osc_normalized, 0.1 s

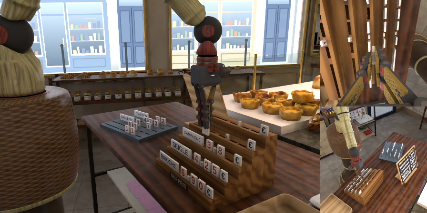R 490 -419 201, 1 1 -100, -99 10 -1, 5. Base. Camera -116 -1021 473, 56 79 -25, 81 -58 -2

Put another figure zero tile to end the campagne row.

[-0.001, -0.138, 0.002, 0.000, 0.000, -0.021, 1.00, 0.000, 0.000, 0.000]
